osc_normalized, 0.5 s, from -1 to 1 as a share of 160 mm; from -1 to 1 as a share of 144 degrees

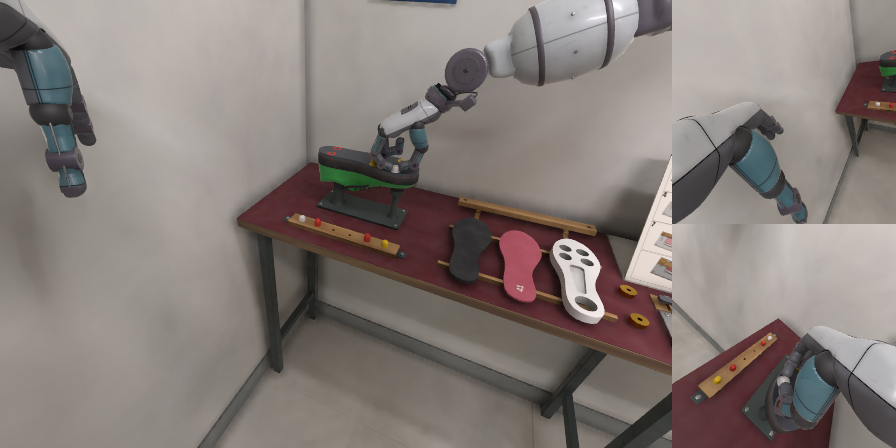R 627 -302 157, -1 -1 -100, 66 75 -1, 2, tips 24 41 132, 28 72 135, 9 56 79. L 537 270 336, 0 0 -100, -100 0 0, 119, tips 21 13 152, 30 -130 154, 6 -130 154. Base. Camera 86 195 497, 69 -43 -58, -50 -86 4

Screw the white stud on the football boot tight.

[-0.005, -0.014, 0.000, -0.002, -0.001, -0.183, 1.00, 0.000, 0.000, 0.000, 0.000, 0.000, 0.000, 0.000, 0.000, 0.000, 0.000, 0.000, 0.000, 0.000, 0.000, 0.000, -1.00, 0.000, 0.000, 0.000, 0.000, 0.000, 0.000, 0.000, 0.000, 0.000, 0.000, 0.000, 0.000]
